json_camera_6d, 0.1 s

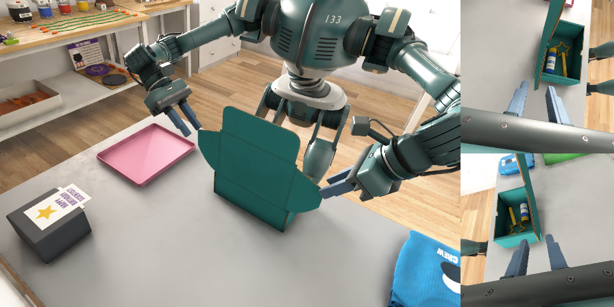R -98 -64 729, 59 81 8, -58 48 -65, 29. L 195 64 560, -51 40 76, 59 -48 65, 31. Base. Camera 600, 6 -77 -63
{"right": {"position": [-0.098, -0.064, 0.729], "rotation": [0.564, -0.338, -0.753, -0.582, 0.485, -0.653], "gripper": 0.029}, "left": {"position": [0.195, 0.064, 0.560], "rotation": [-0.627, -0.779, -0.012, 0.587, -0.482, 0.650], "gripper": 0.031}, "base": [0.000, 0.000, 0.000]}

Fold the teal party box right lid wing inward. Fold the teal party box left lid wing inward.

{"right": {"position": [-0.086, -0.047, 0.731], "rotation": [0.564, -0.337, -0.753, -0.583, 0.483, -0.653], "gripper": 0.029}, "left": {"position": [0.183, 0.072, 0.576], "rotation": [-0.626, -0.780, -0.012, 0.587, -0.481, 0.651], "gripper": 0.031}, "base": [0.000, 0.000, 0.000]}
